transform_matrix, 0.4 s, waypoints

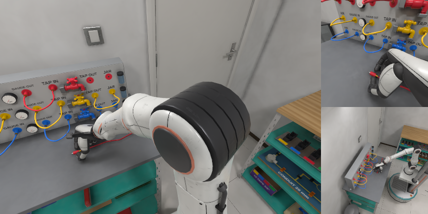R 547 308 -1, -8 50 -86, 98 17 1, 11, tips 25 43 155, 25 90 157, 9 62 105, -14 57 94, -31 55 85. Base. Head -23 38. Camera 20 123 594, 72 -31 -62, -40 -92 0
matrix: -0.155 0.985 -0.078 0.547 0.851 0.173 0.497 0.308 0.503 0.011 -0.864 -0.001; gripper: 0.011; thumb: 0.025 0.043 0.155; index: 0.025 0.090 0.157; middle: 0.009 0.062 0.105; ring: -0.014 0.057 0.094; little: -0.031 0.055 0.085
base: 0.000 0.000 0.000
head: -0.409 0.672

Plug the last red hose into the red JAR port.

matrix: -0.156 0.985 -0.078 0.546 0.851 0.174 0.495 0.308 0.501 0.011 -0.865 -0.006; gripper: 0.005; thumb: 0.025 0.047 0.154; index: 0.025 0.084 0.156; middle: 0.008 0.061 0.105; little: -0.030 0.055 0.085
